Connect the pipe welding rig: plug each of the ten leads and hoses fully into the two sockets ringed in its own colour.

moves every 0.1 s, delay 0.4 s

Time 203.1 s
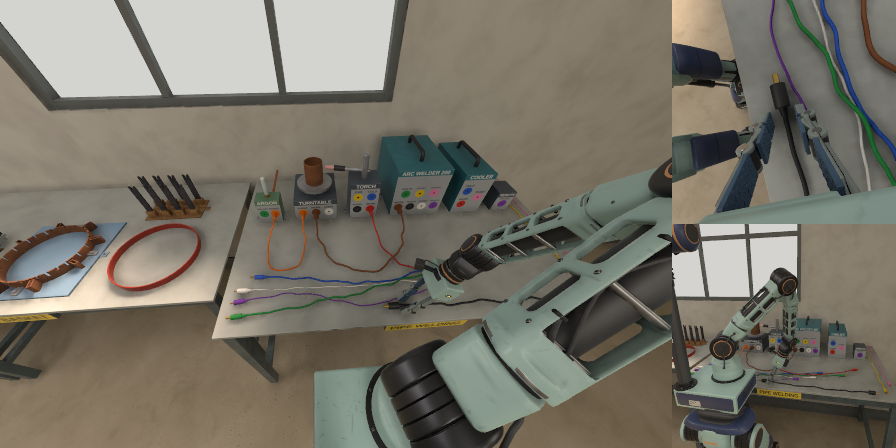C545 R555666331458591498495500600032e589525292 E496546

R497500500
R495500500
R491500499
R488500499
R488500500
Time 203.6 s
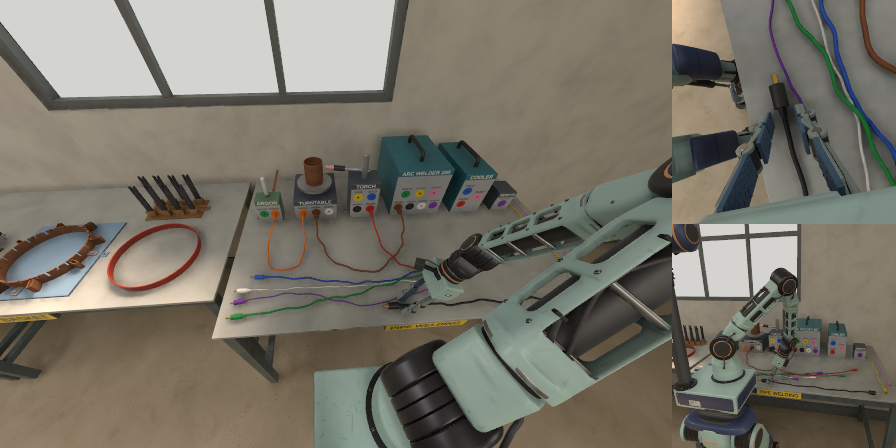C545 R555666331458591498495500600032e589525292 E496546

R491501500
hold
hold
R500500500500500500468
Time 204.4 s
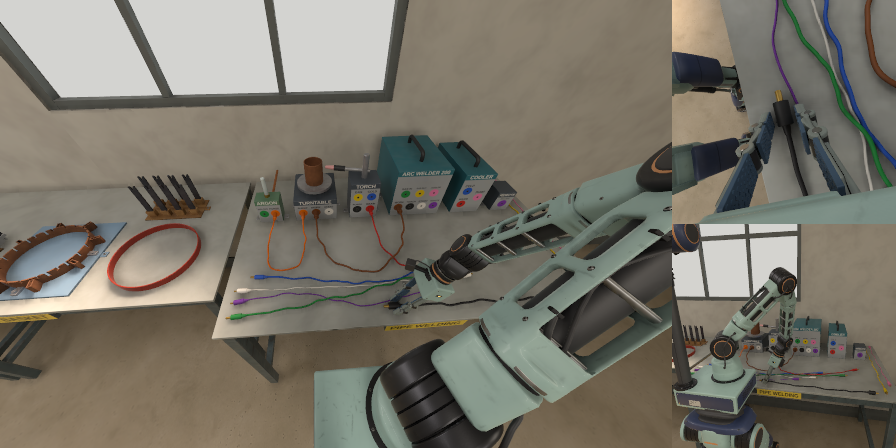C545 R549666331458591498495500600032e588524294 E496546

hold
hold
hold
R500495501500501500500
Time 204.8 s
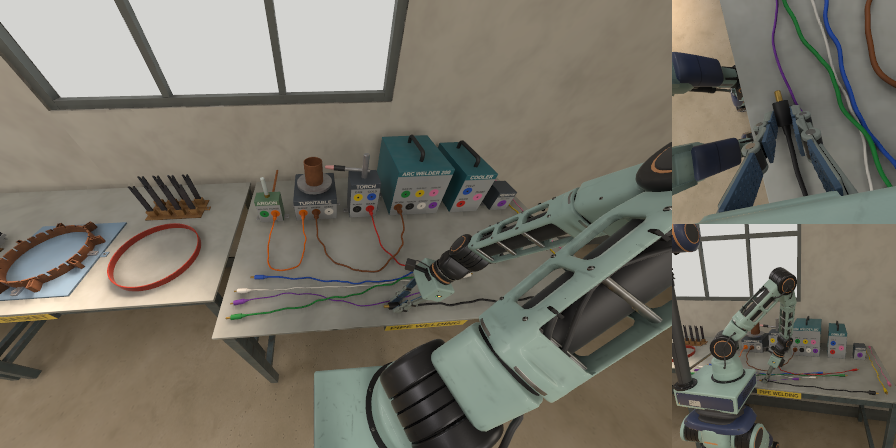C545 R549666331458591498495500600021e588524294 E496546

R499490504500503500500
R495482513500508500500
R492476524500514500500
R488476537500522500500
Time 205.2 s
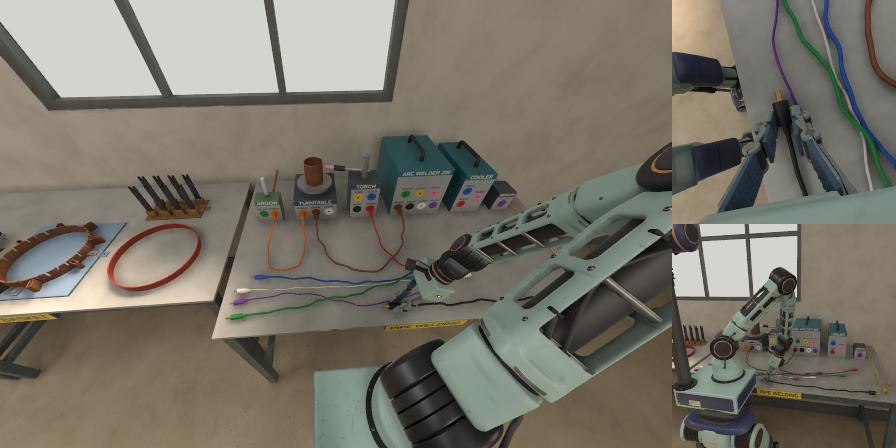C545 R549666331458591498495500600020e588524294 E496546

R485480548500528501500
R482486556500531501500
R481491559501531500500
R481494560501532499500
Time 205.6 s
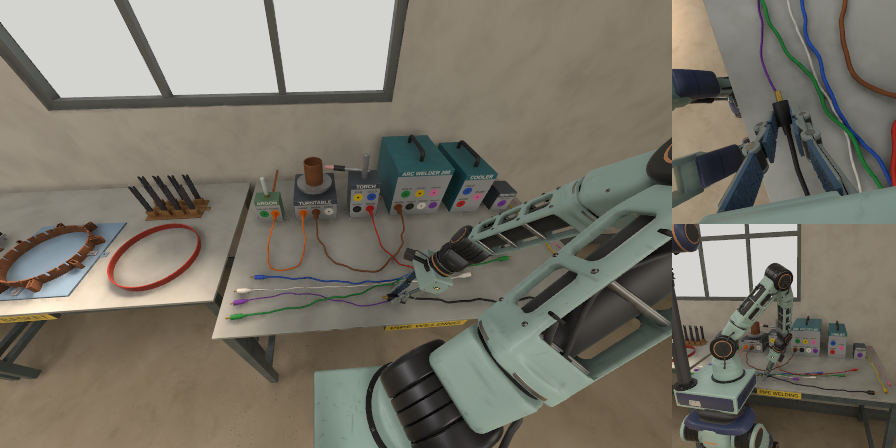C545 R546657339459591504511500599020e581518292 E496546

R481495561501533500500
R482495561501532500500
R483495561500532499500
R483496558500531499500e444501530
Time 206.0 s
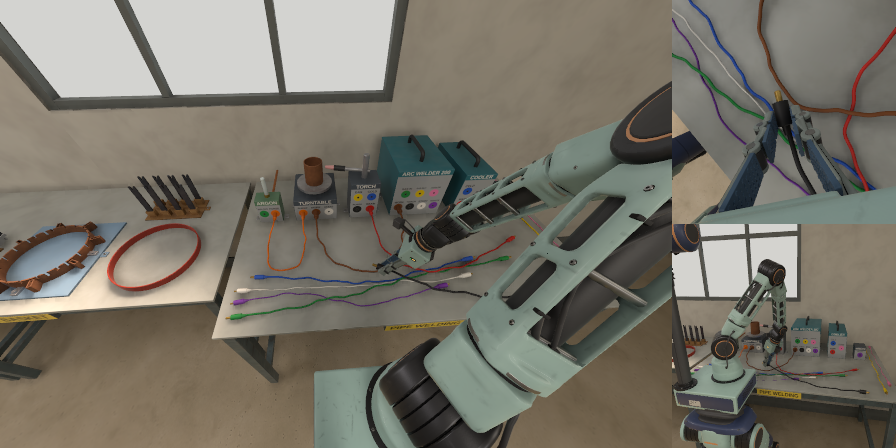C545 R540652360463591520548500588020e574516297 E496546

R483497554501529499500e445505526
R486500550501526499500e444510525
R488505548501523499500
R491510541501517499500
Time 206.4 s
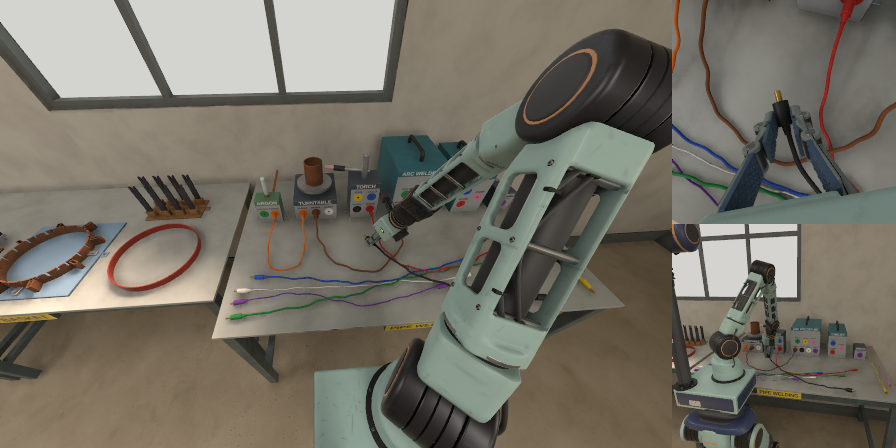C545 R531650386476591534583501555020e556515311 E496546

R494514531501511499500
R498514520501507499500
R500512512500504499500
R500506505
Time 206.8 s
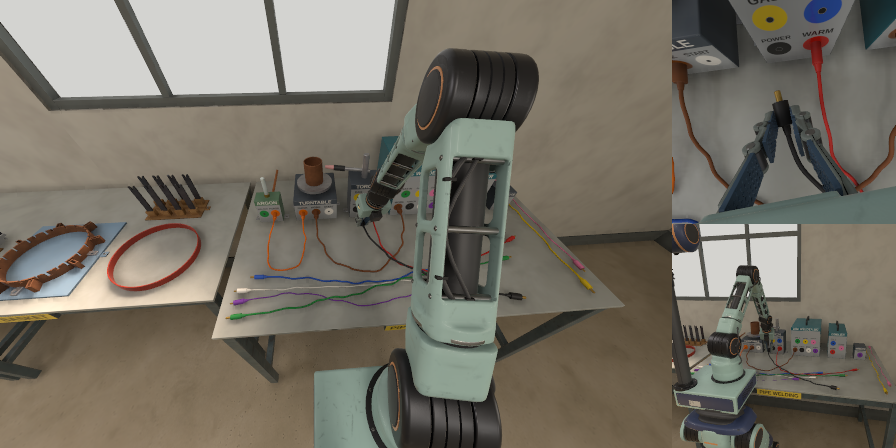C545 R524650410492591541599501516020e529521325 E496546

R500502502
hold
hold
hold
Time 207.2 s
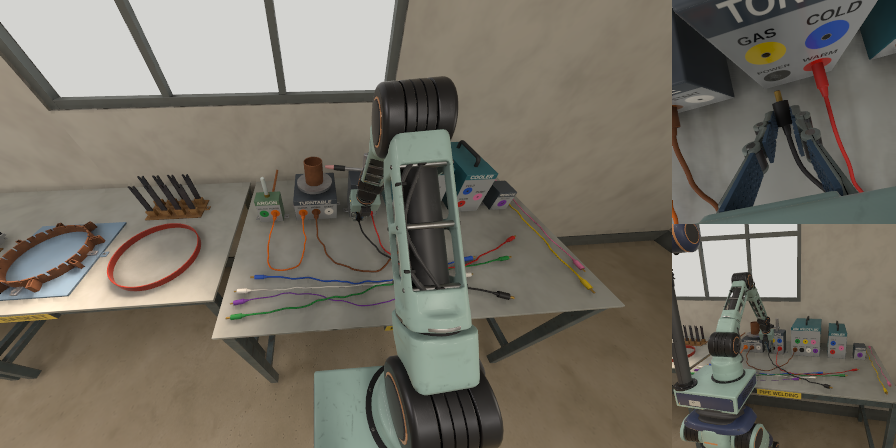C545 R523655418497591542600500507020e523527330 E496546

hold
R502500504501501500500
R503501508
R502501508
R501500508
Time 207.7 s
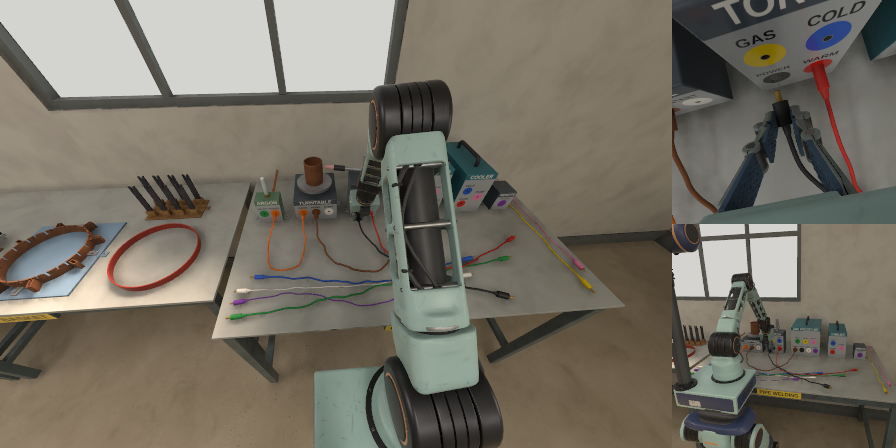C545 R523655419497591542600500507020e523527330 E496546

R500499507
R499500507
R499500509
R499499511
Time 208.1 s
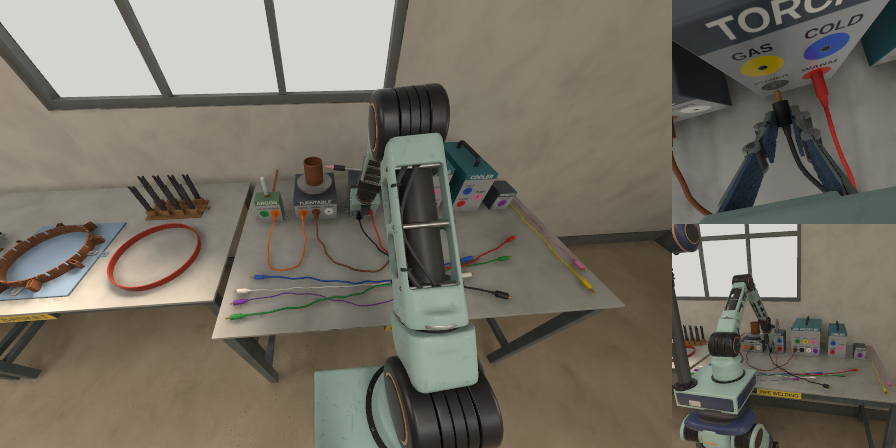C545 R523656422498590543600500506020e523528331 E496546

R500499515503501500500
R500498514504501500500
R500497515504500500500
R500496519505500500500
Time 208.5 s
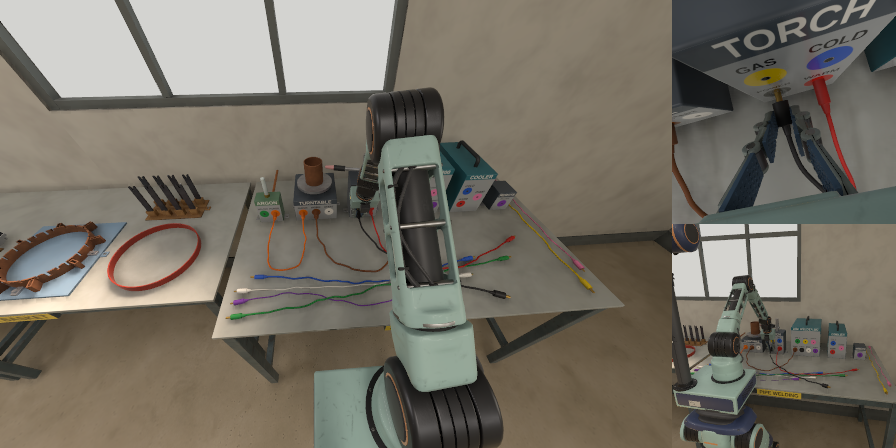C545 R523655425497591542600500506020e522530333 E496546

R500495520
R500495517506501500500
hold
hold
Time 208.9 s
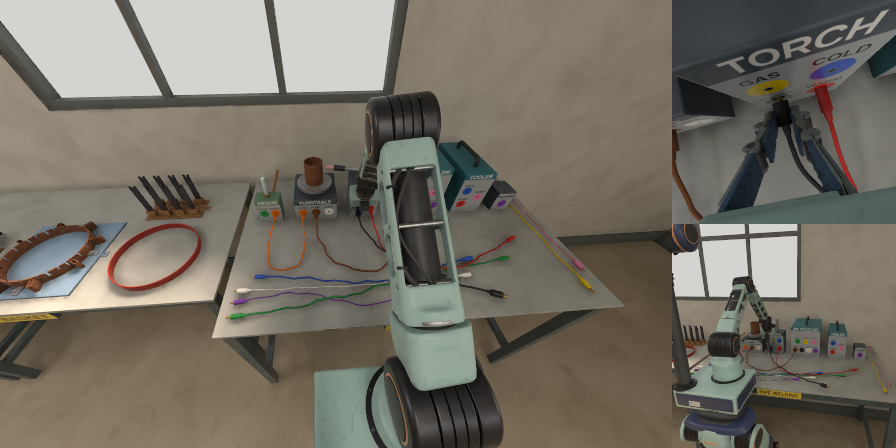C545 R523655427497590543600500506020e522531334 E496546

R500497509502501500500
R500500502499501500512
R500500500
R500501500500500500500
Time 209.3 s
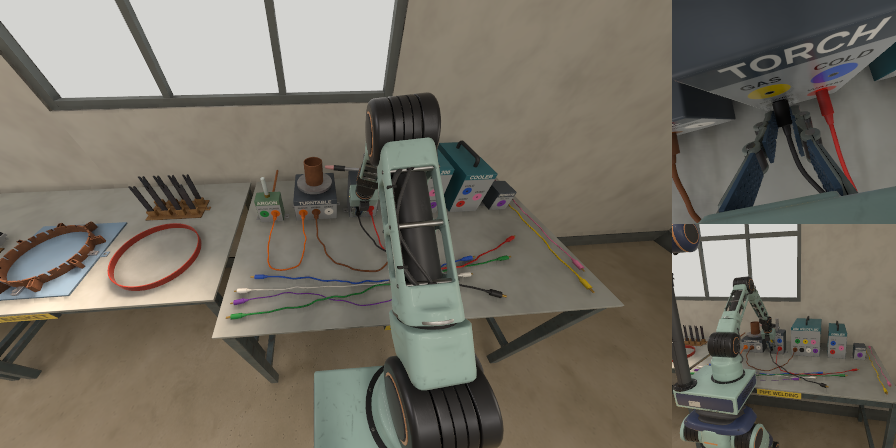C545 R523656428497590544600500506020e522532335 E496546

hold
R501499499
R501495496500501500500
R502490491500502500500
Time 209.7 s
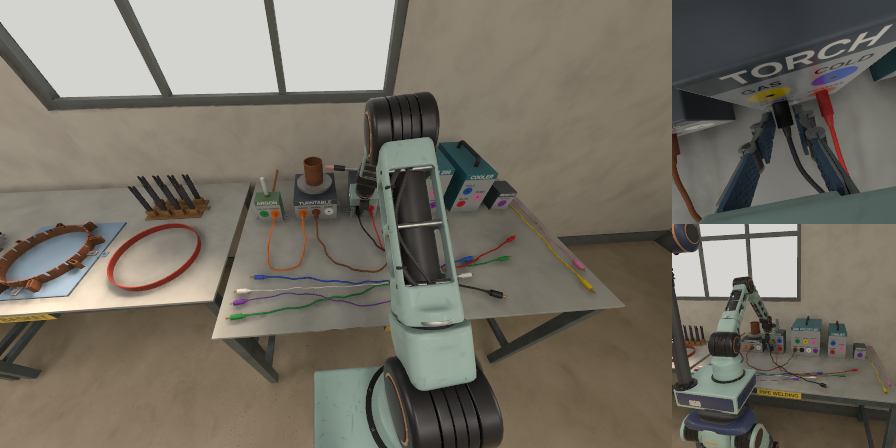C545 R523656427497590543600500506032e522532334 E496546

R507483480500507500500
R513477470500512500500
R523477460500518499500
R534483455500523499500
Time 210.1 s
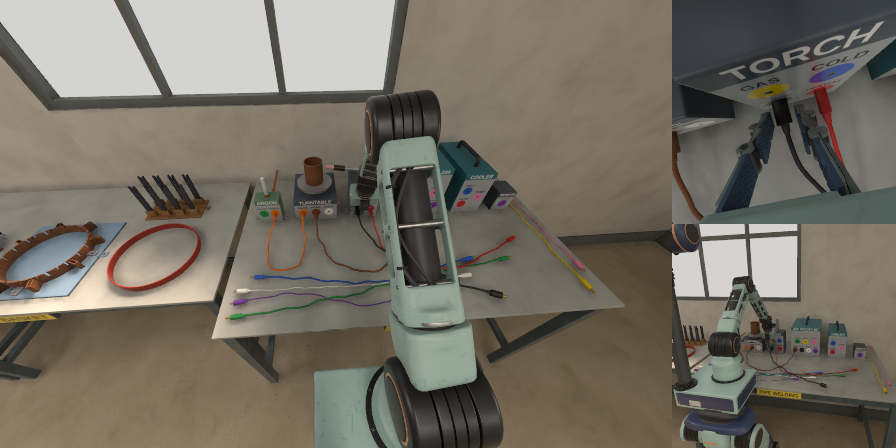C545 R523654426498590543600500505032e522531333 E496546

R544491455500527500500
R552498458499529500500
R554502461499529500500
R557504461499529499500
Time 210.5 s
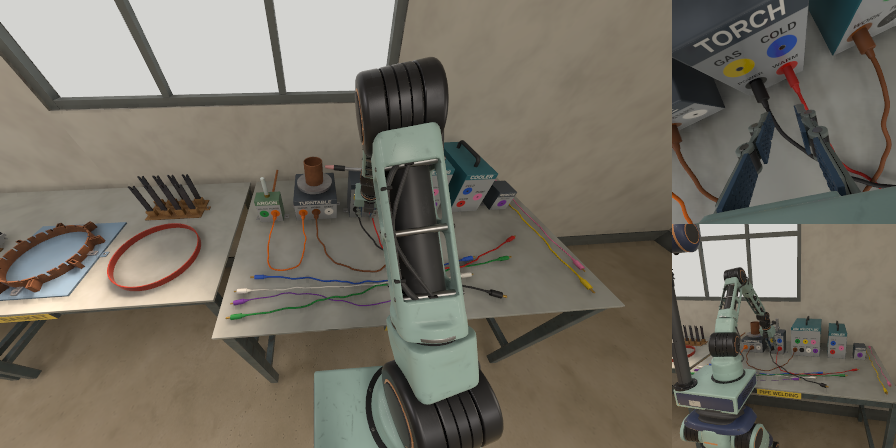C545 R531645412507590543599500485032e517521323 E496546

R557504461499529499500
R557505461499530499500
R557504461499530499500
R556504462500529499500
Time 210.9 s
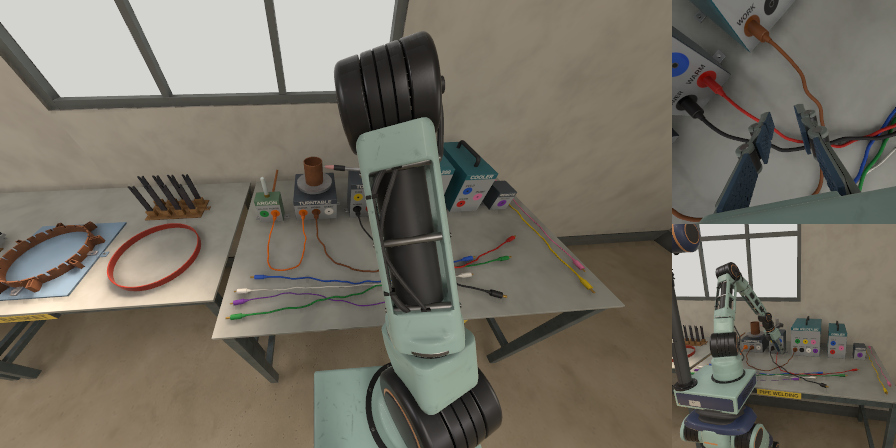C545 R552645394523590536584501446032e512516316 E496546

R555504462500528500500
R556504461499528500500
R556504462499529499500e507519524
R554504463500529499500e510522526
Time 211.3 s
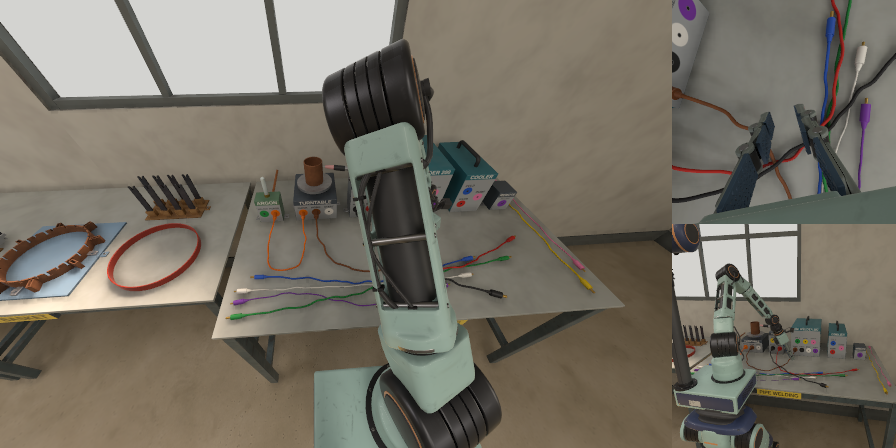C545 R577646377536591523553500415032e510518318 E496546

R553504463500528499500
R552505464500526500500
R546506468500523500500
R537505474500519499500
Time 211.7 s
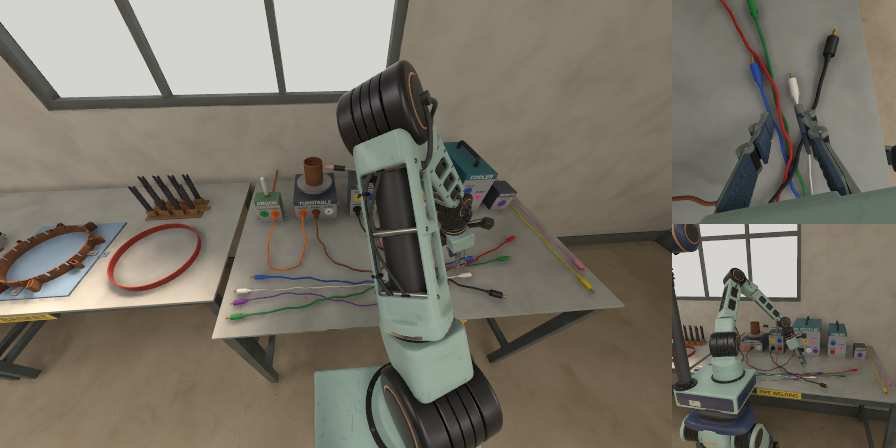C545 R601648360542591505512500401032e514524325 E496546

R525504482500513499500
R514503489499507500500
R507501495500503500500
hold
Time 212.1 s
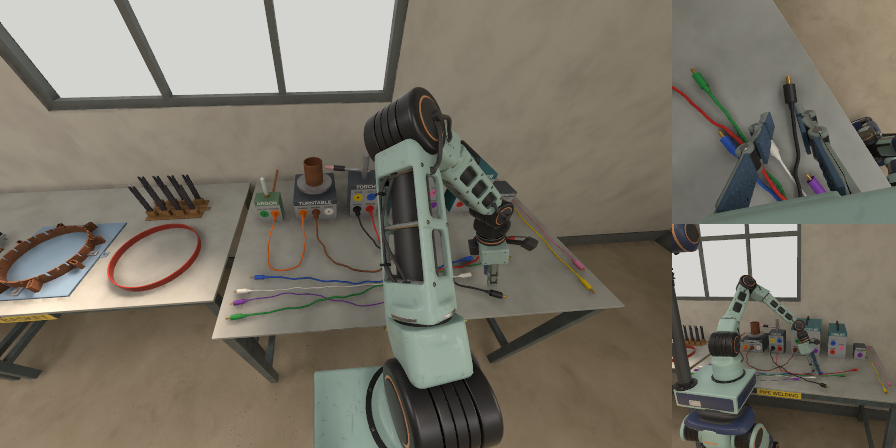C545 R624651344540591489472500404032e527535337 E496546

hold
hold
R500506501
R501513501499499500500
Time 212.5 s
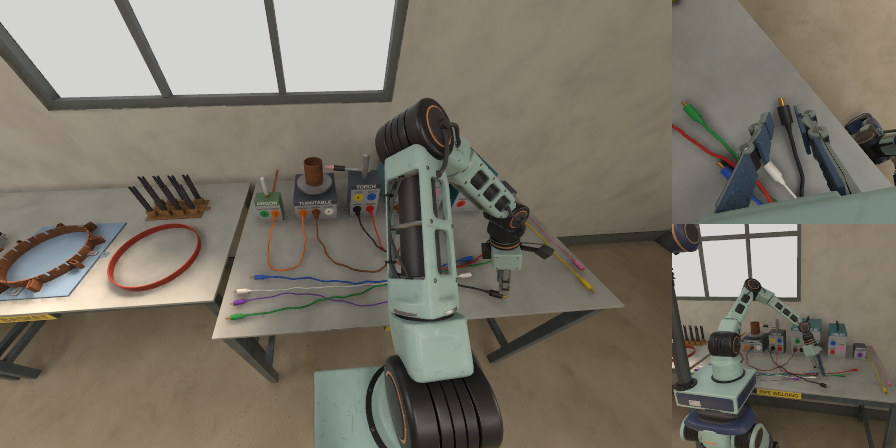C545 R628652341539591486466500406032e530537339 E496546

R502520501
R501525502500498499500
R501524501
R500519501
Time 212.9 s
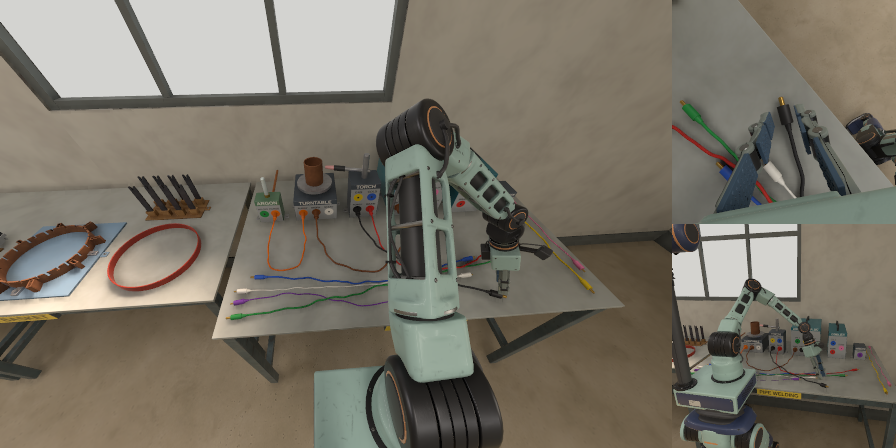C545 R628653341539591486466500406032e530538339 E496546

R500511501
R500506500
hold
hold
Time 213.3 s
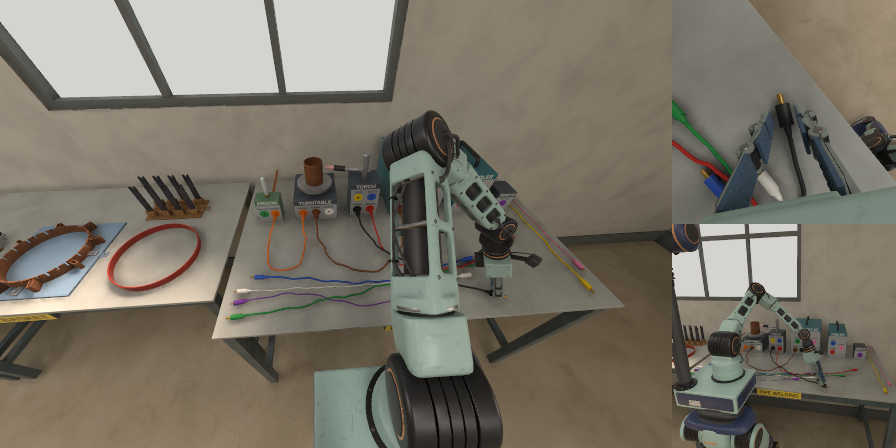C545 R628664342540590486468500405032e534544342 E496546

hold
R500500500500500500468
hold
hold
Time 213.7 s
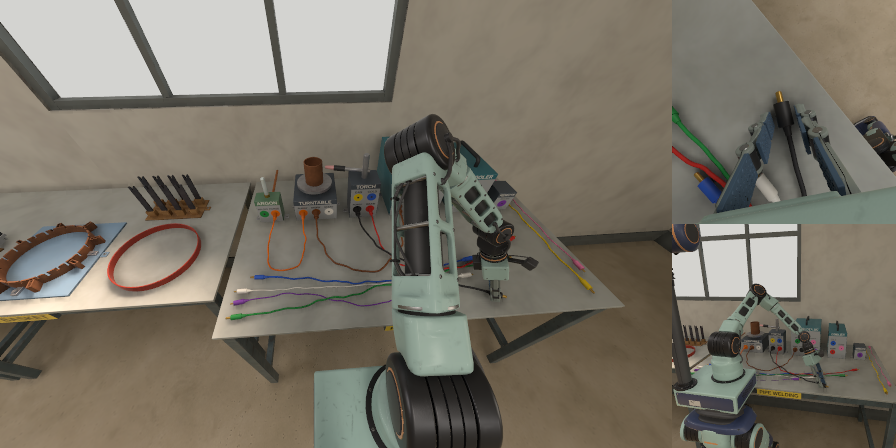C545 R628666342541590486468500405032e535544343 E496546

hold
hold
hold
hold
hold
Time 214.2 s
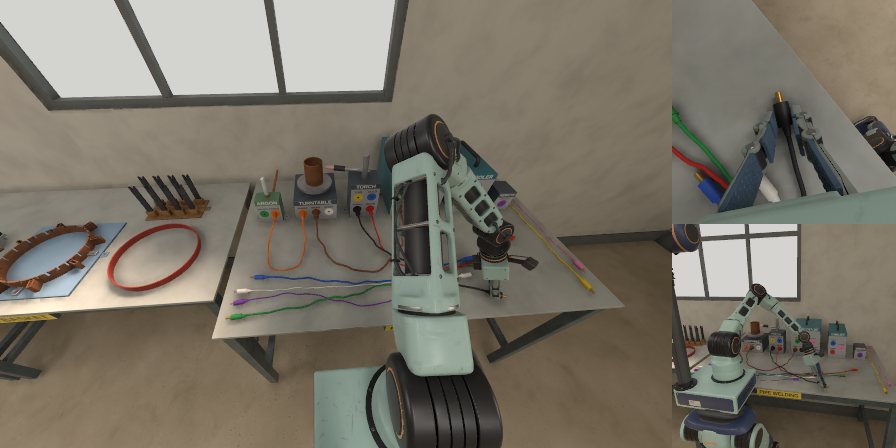C545 R628666342541590486468500405021e535544343 E496546

hold
hold
R499495501500499500500
R498489504500497500500
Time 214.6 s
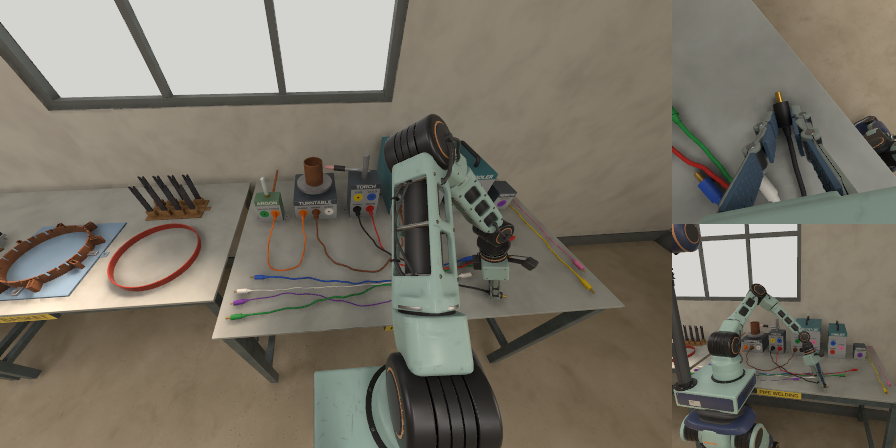C545 R628666342541590486468500405020e535544343 E496546

R494482511500491501500
R488477519500484501500
R482477529500476500500
R477481537500470500500
R474487542500468500500
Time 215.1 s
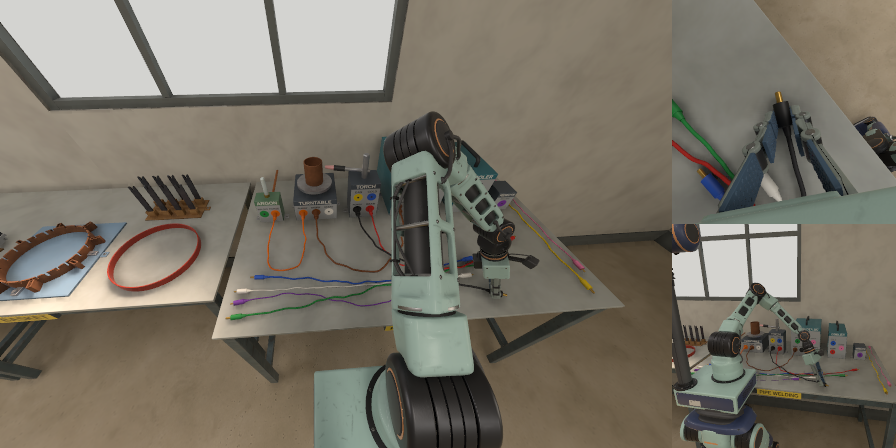C545 R628662343541590488472500404020e534540340 E496546

R473492545500467500500
R471495547500466501500
R471496547500466501500
R471495547501467501500
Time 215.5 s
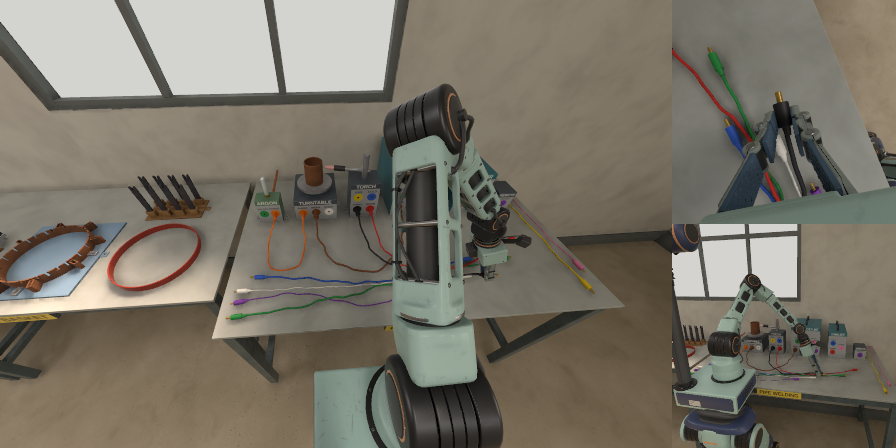C545 R621654355543591501504500400020e532530333 E496546

R471496547501467501500
R471496547501467501500
R470496546500467501500
R469496547500466501500
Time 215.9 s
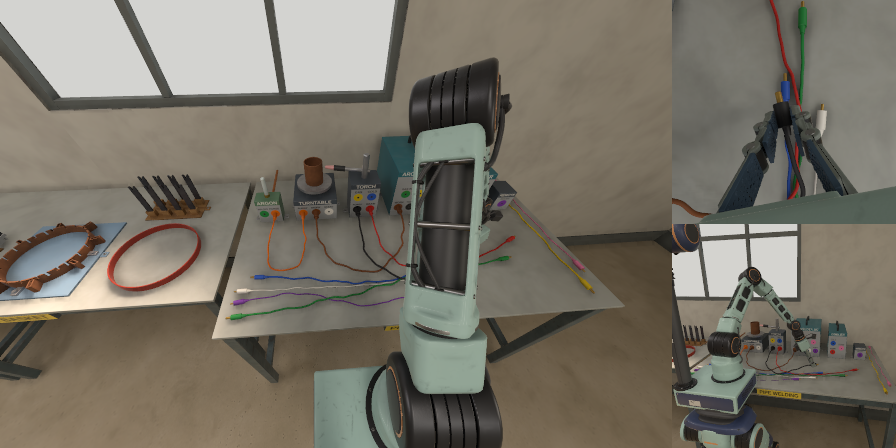C545 R608651375537591521552499414020e537522325 E496546

R470497546500466501500
R474501544501469501500e528516506
R478506540501474502500
R483513534500481501500
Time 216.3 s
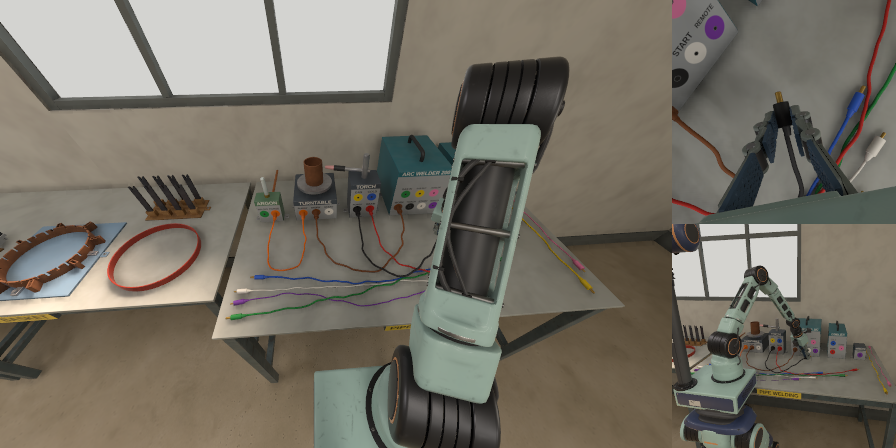C545 R594649398520591537589499455020e550521322 E496546

R489516527500487501500
R493515519501493501500
R497510511501496500500
R498505504
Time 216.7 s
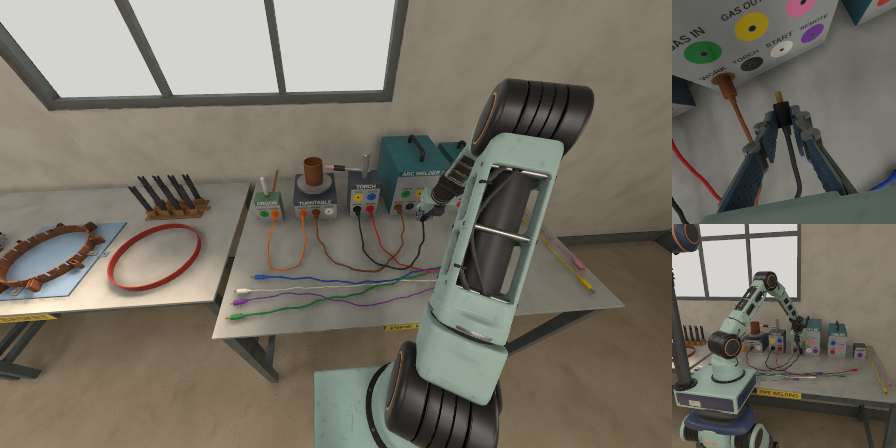C545 R584649414504591542600499493020e558527324 E496546

hold
R500500500
hold
hold
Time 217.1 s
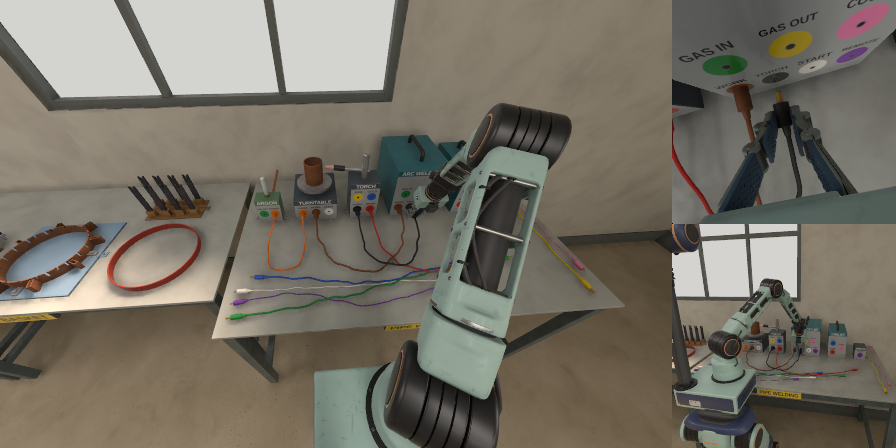C545 R581655423497591542600500506020e562535330 E496546

R502500503
R503500507501499500500
R502500508
R500500507
R499499507
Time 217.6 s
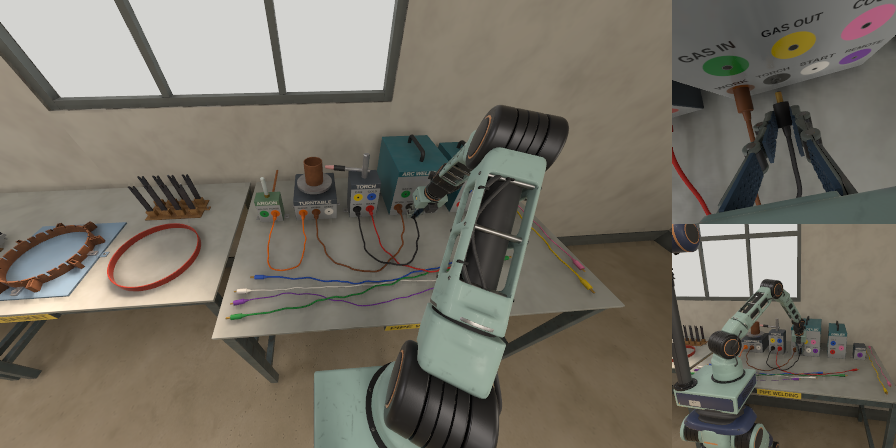C545 R581655423497591542600500507020e562535330 E496546

R499500507
R499500509
R499500510
R499500513502500500500
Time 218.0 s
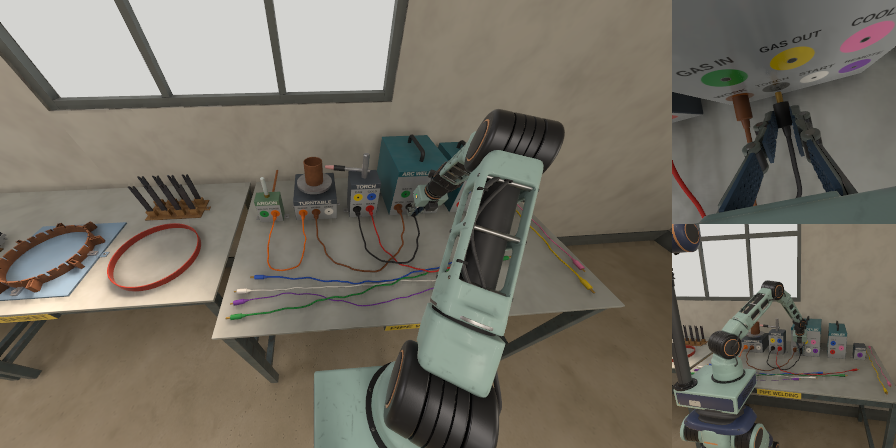C545 R582655426497590543600500508020e563537331 E496546

R499499513503500499500
R498497514504500499500
R498496518505500500500
R498496519505500500500
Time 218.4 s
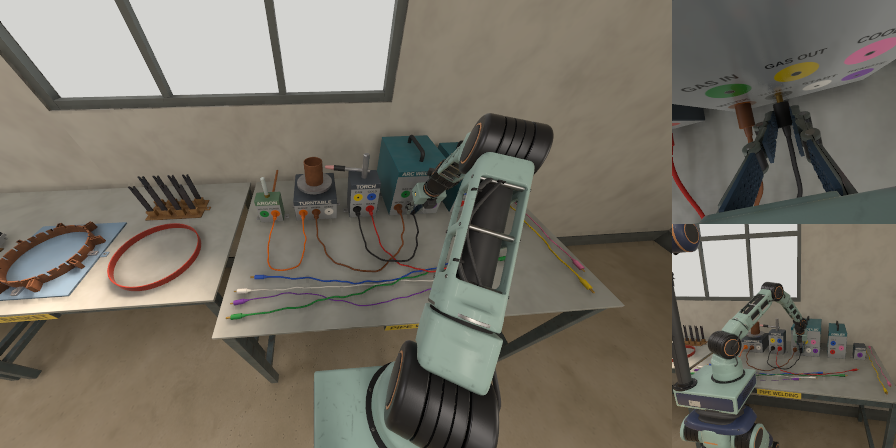C545 R581655430497590543600500508020e562539333 E496546

R498495518
R498495516505500499500
hold
hold
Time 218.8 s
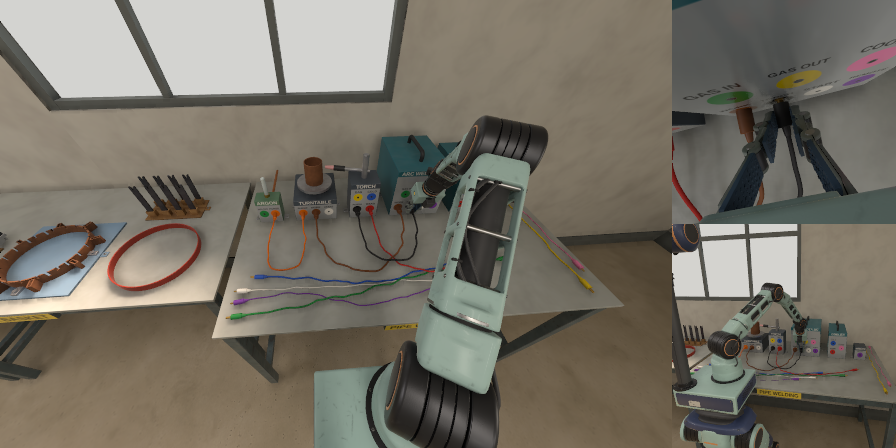C545 R581655432497590544600499508020e562540335 E496546

R499498508502500500500
R500500502500500500512
R500500500499500500500
hold
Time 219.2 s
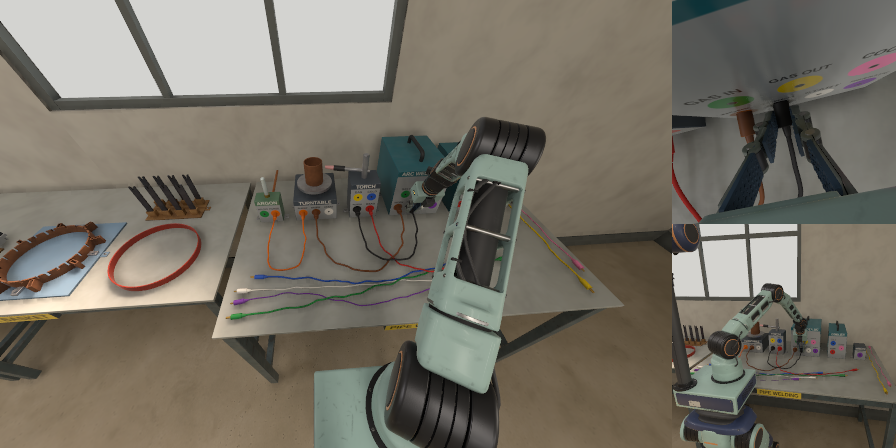C545 R581655432497590544600499508020e562541335 E496546

R501501499
R501500499
R500495496
R498489491500499500500
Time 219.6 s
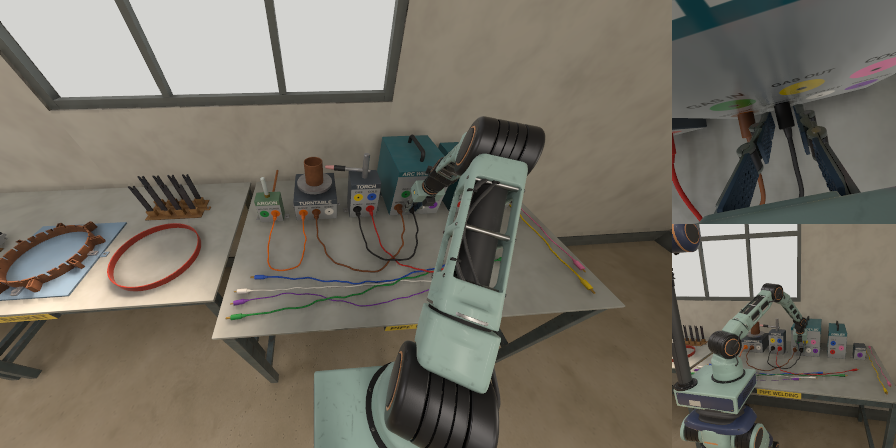C545 R581655432497591542600499508033e561540334 E496546

R492482481500495500500
R485477471500491500500
R473477463500487500500
R462483460500484501500
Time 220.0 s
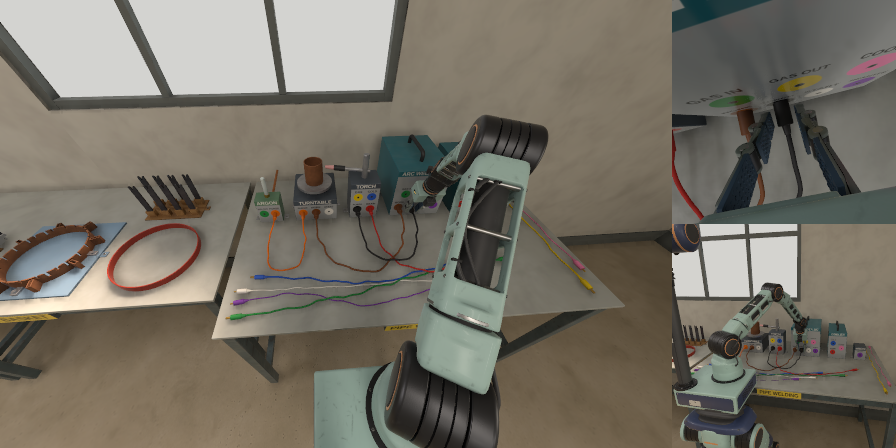C545 R581653430497590543600499508032e561538333 E496546

R451492463499482501500
R443498468499481500500
R438502473499482500500
R436503474499482501500
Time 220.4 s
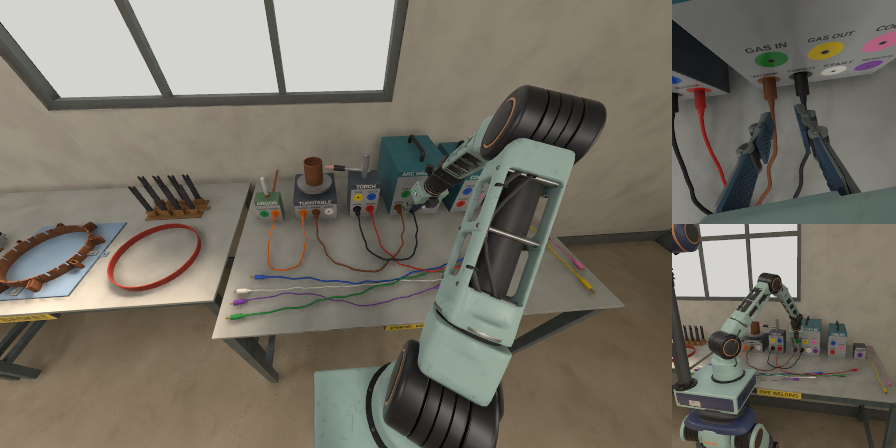C545 R572645418491590542597499523032e562528324 E496546

R436504474499482501500
R437504474499482501500
R436504474499482501500
R437504474500482501500
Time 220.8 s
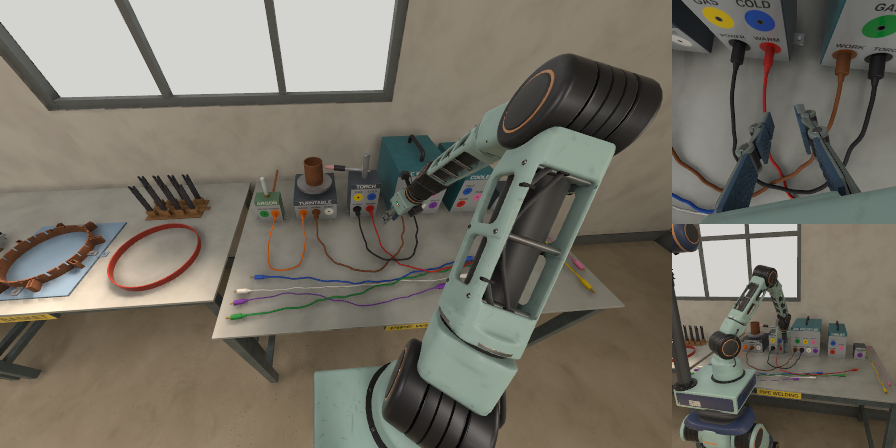C545 R544645403479590537586499551032e559519315 E496546

R437504474500482500500
R438503475499483500496
R437503474499483500500
R437504474500482501500
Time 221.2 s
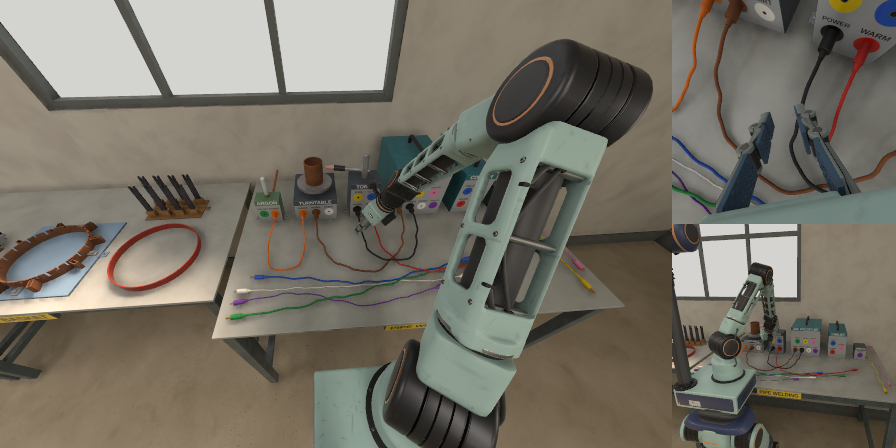C545 R520646393471590531572499569032e555517315 E496546

R437504474500482501500
R438504474499483500500
R438503475499483500500
R438503475500483501500e468507509
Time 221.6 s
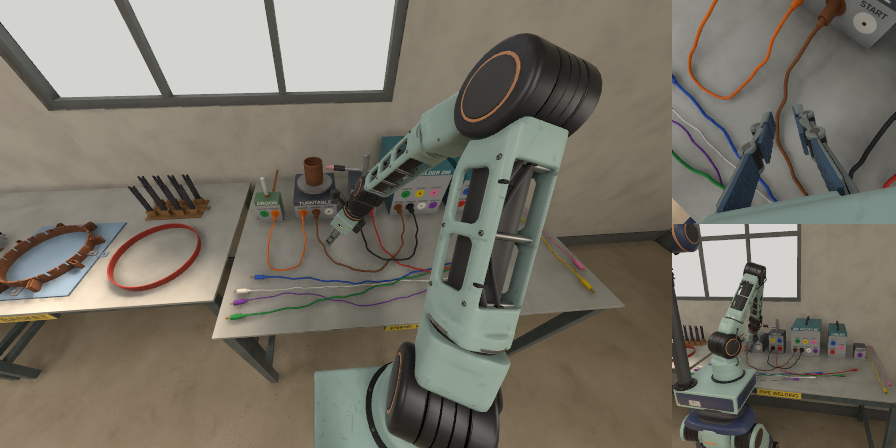C545 R493648382464591522552499586028e547517317 E496546

R440504475500483501500
R444504477500484500497
R451505479500486500500
R461506483500490501500
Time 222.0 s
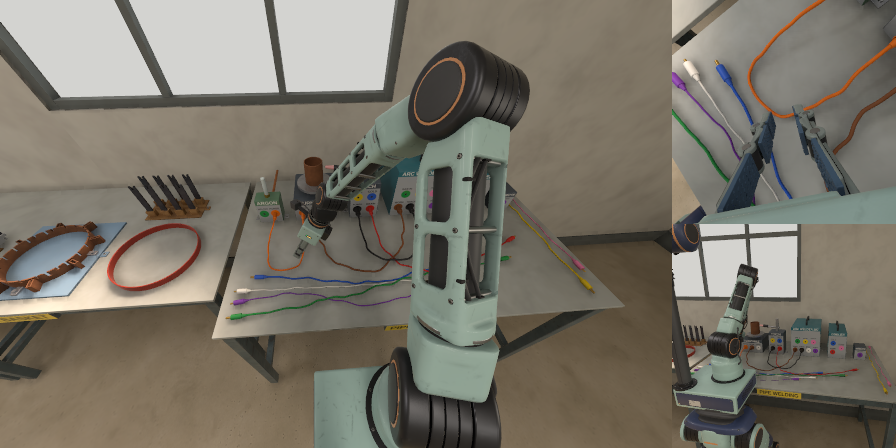C545 R465649371460591512528500596028e535518322 E496546

R472504488500493501500
R483502494500496501500
R493501497500498500500
hold
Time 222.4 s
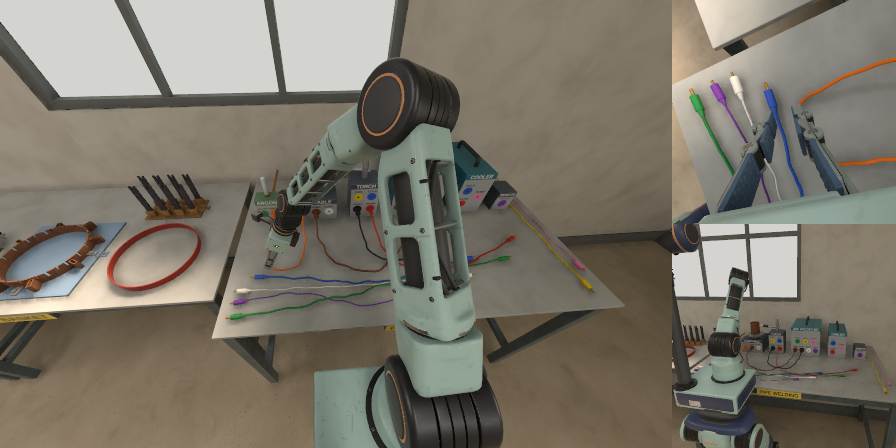C545 R442651361459591502506500600025e521522325 E496546

hold
hold
R500500500
R500501500
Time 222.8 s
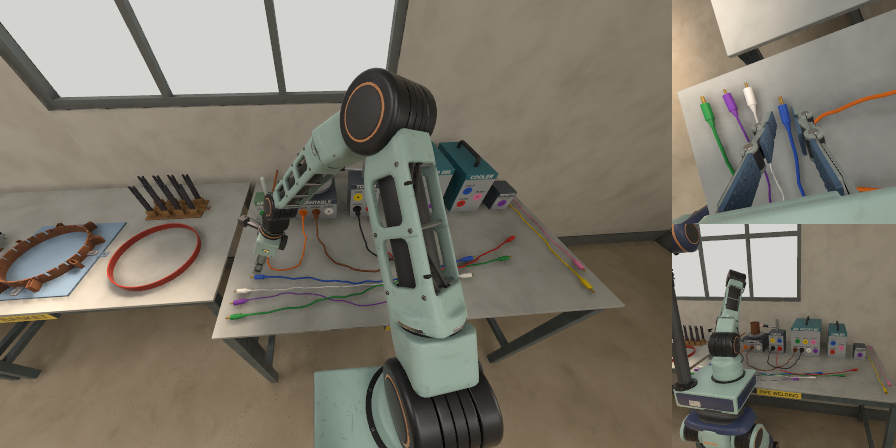C545 R436652359458591500500500600025e515524326 E496546

R499506499
R499512499500499501500
R498519498500498501500
R498525498
R498524498
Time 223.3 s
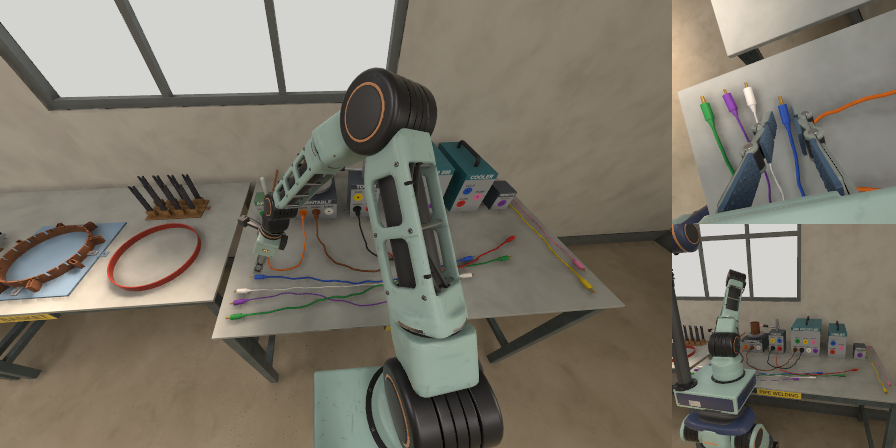C545 R436652359458591500500500600025e515524326 E496546

R500518499
R501511500
R500506500
hold
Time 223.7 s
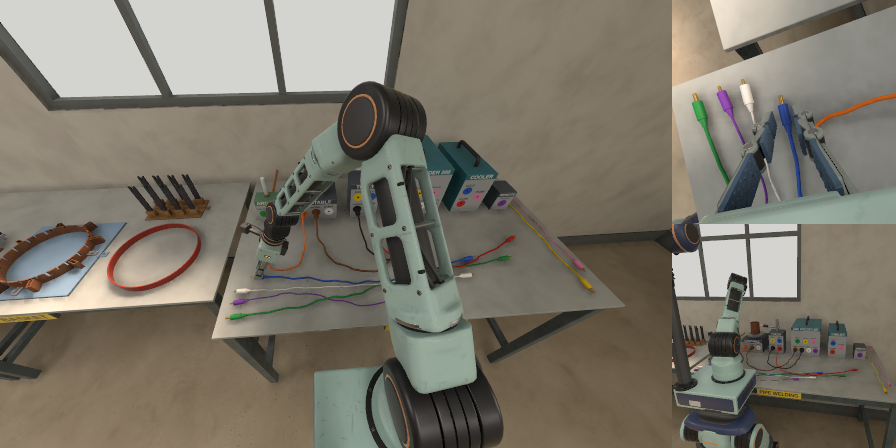C545 R435660358457590499498500600025e514530331 E496546

hold
R500501500500499499475
hold
hold
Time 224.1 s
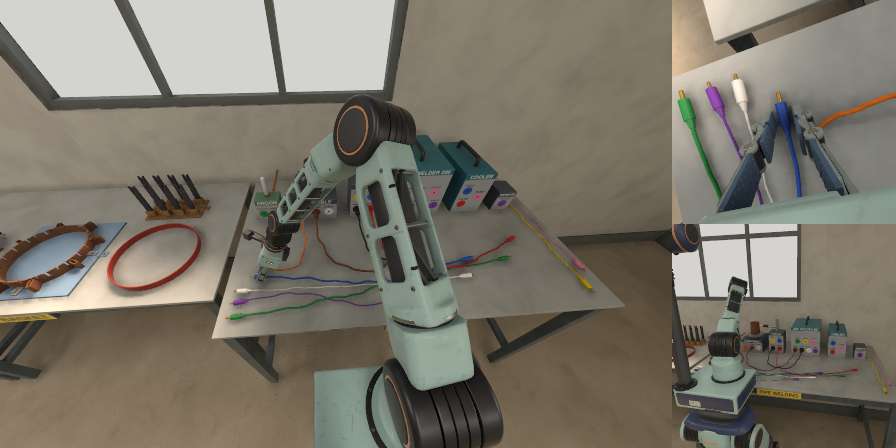C545 R435665358457590499498500600025e513533333 E496546

hold
hold
hold
hold
